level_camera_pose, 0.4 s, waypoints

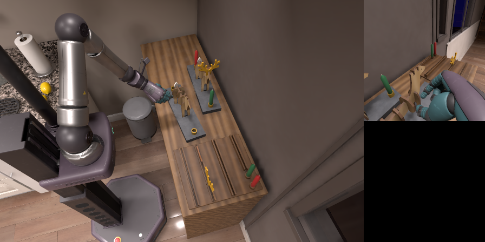R -97 933 762, 56 76 35, 58 -5 -81, 6, tips 15 32 124, 16 62 126, 7 44 74, -10 40 66, -21 39 60. Base. Camera 1142, -3 84 54, 100 4 0
R476733441556576535558495419006t500500500i500500500m500500500r500500500l500500500 B500500500

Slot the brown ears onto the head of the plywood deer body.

R485740411530586541588492453006l499500500
